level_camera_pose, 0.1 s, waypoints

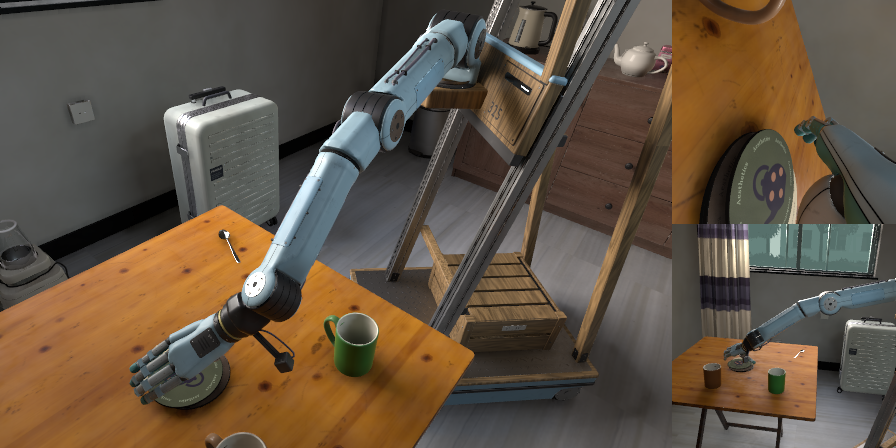R -227 677 486, -43 83 36, -67 -3 -74, 96, tips 16 -34 109, 21 127 110, 4 127 111, -13 128 107, -30 123 86. Camera 1338, 4 58 82, 100 -6 0
R443669371457583536433497426096t500500500i500500500m500500500r500500500l500500500

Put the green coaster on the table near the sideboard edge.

R442673371457583535433497426096
